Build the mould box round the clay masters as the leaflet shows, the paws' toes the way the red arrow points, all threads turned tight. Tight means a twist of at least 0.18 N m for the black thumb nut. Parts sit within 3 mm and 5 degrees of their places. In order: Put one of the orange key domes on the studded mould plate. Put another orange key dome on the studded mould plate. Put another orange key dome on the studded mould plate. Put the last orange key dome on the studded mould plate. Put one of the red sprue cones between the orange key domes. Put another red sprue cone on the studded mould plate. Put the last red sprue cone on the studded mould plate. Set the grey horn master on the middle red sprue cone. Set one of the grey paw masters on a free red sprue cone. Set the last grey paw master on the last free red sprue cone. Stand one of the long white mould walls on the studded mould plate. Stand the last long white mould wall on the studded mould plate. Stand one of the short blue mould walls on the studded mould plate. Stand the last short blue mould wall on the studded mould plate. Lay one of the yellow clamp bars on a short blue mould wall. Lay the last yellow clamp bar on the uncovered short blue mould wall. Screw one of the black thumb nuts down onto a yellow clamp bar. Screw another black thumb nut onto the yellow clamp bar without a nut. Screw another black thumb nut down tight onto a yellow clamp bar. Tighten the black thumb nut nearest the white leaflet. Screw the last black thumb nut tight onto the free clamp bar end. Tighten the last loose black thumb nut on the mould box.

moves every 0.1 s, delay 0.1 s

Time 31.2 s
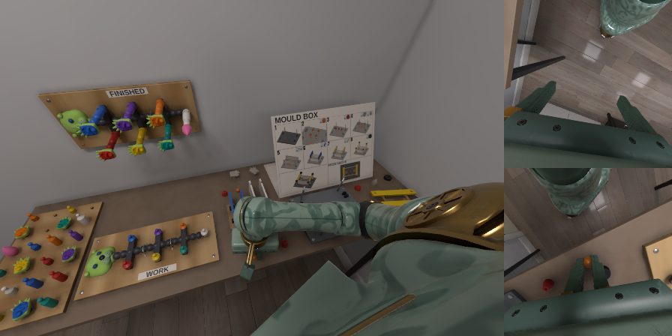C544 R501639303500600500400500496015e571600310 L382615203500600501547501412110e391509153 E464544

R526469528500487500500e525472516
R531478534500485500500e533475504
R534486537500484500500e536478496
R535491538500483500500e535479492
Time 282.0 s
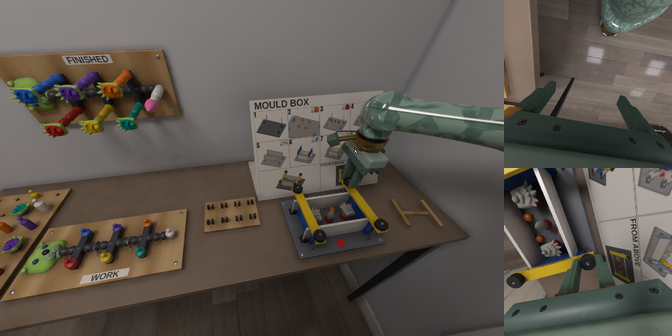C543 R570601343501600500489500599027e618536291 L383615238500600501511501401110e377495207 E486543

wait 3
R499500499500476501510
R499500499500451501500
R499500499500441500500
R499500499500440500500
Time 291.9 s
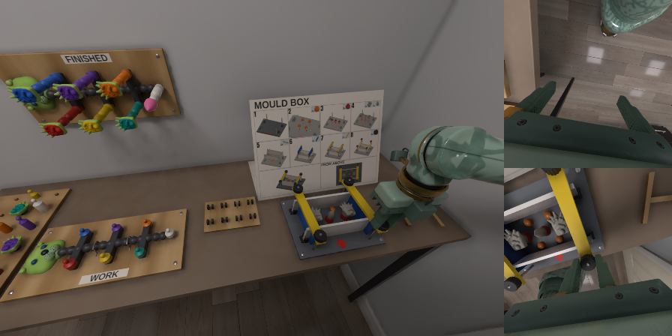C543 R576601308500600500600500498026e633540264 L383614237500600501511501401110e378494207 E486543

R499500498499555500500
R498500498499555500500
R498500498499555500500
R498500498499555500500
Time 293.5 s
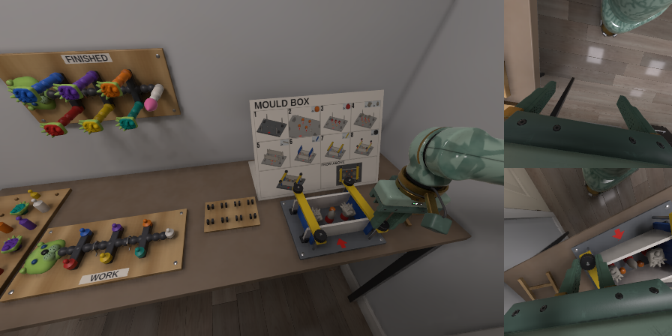C543 R576601308501600500401501517026e632540264 L383614237500600501511501401110e378494207 E486543

hold
hold
hold
R499500500500515500500
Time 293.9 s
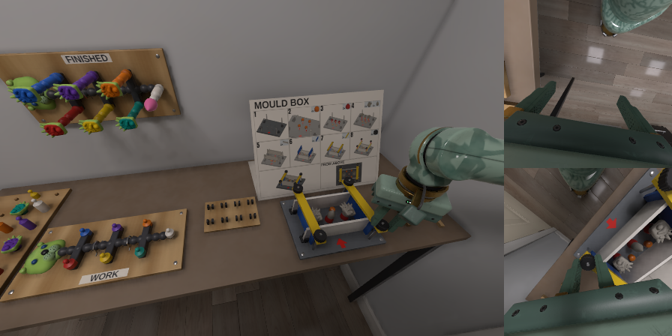C543 R576601308501600500410501544025e633540264 L383614237500600501511501401110e378494207 E486543

R499500500500529500500
R499500500500535500500
R499500500500536501500
R499500500500536500500
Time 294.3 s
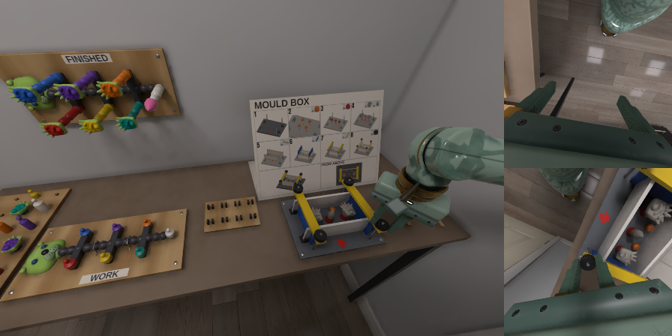C543 R576601308501600500430501571026e633540264 L383614237500600501511501401110e378494207 E486543

R500500500500533500500
R500500500500521500500
hold
R500499500500502500500
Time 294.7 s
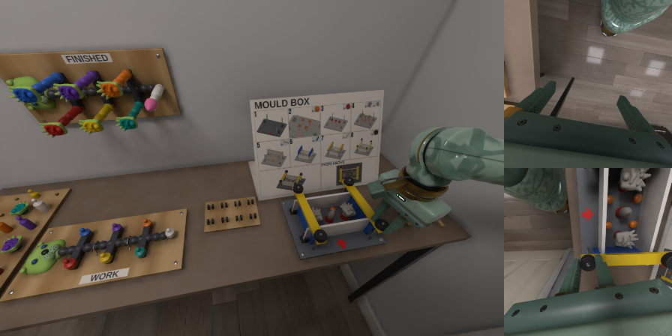C543 R576601308500600500466501594026e633539264 L383614237500600501511501401110e378494207 E486543

hold
R500499500500501500510
hold
hold
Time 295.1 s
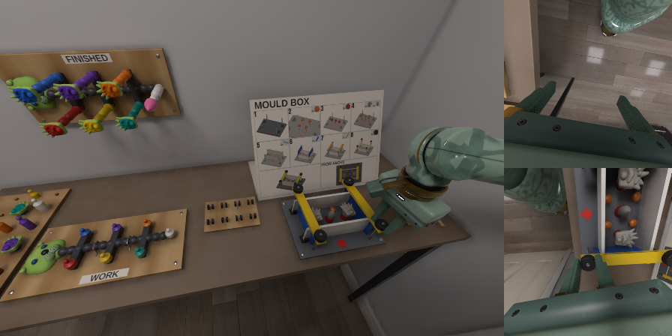C543 R576601308500600500467501595036e633539264 L383614237500600501511501401110e378494207 E486543

R500500499
R500498499500499500500
R500488499500493500500
R500476500500485500500
R501464498500473500500
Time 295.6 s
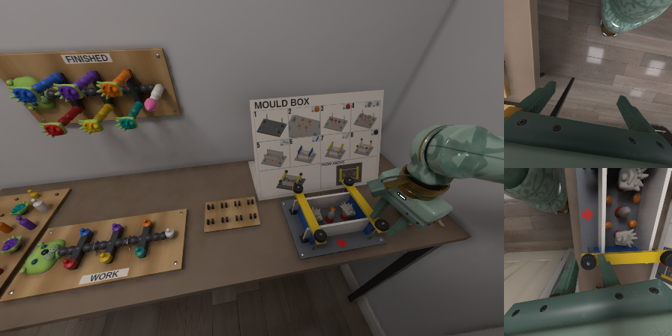C543 R576597307500600500461500592036e633539264 L383614237500600501511501401110e378494207 E486543

R501455495500463500534
R501452491500460500500
R502455490500461500500
R502463491500469500500
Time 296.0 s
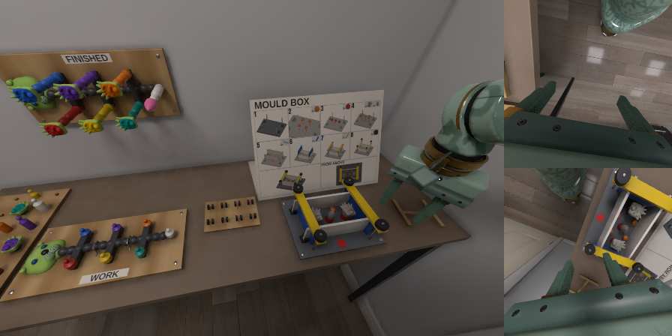C543 R576581306500600500424500565068e633537263 L383614237500600501511501401110e378494207 E486543

R501472493499479500500
R501485496499490500500
hold
hold
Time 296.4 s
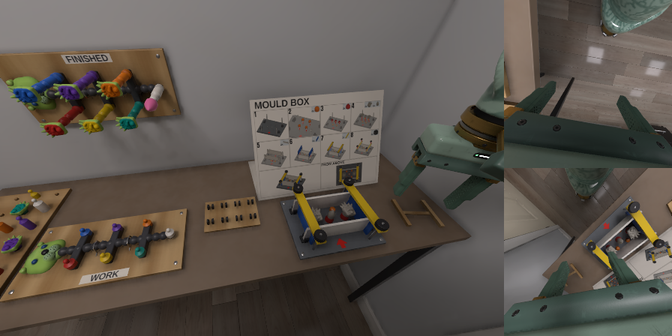C543 R577568303500600500407500536070e633536263 L383614237500600501511501401110e378494207 E486543

R500500499500500500500
hold
hold
hold
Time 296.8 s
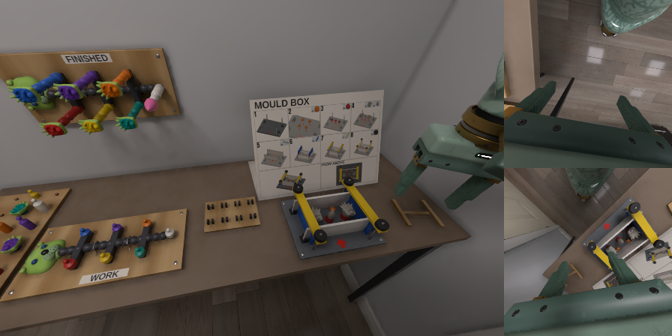C543 R577568303500600500407500536070e633536263 L383614237500600501511501401110e378494207 E486543

hold
hold
hold
hold
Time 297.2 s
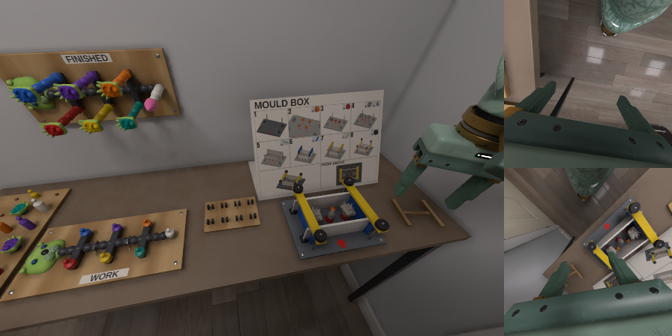C543 R577568303500600500407500536070e633536263 L383614237500600501511501401110e378494207 E486543

done
